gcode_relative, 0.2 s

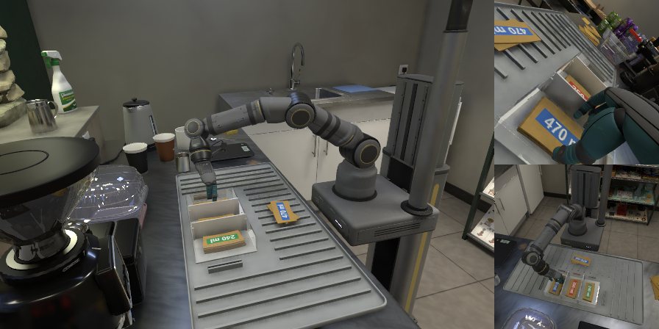R 557 22 44, -4 -1 -100, 1 100 -1, 31, tips 13 9 105, 13 69 105, 6 36 62. Base. Camera 632 835 509, -20 -89 -40, -97 24 -3

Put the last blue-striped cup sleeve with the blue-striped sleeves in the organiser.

G91 G1 X-3.2 Y1.4 Z21.2 A1.1 B1.4 C-6.1 S31.5
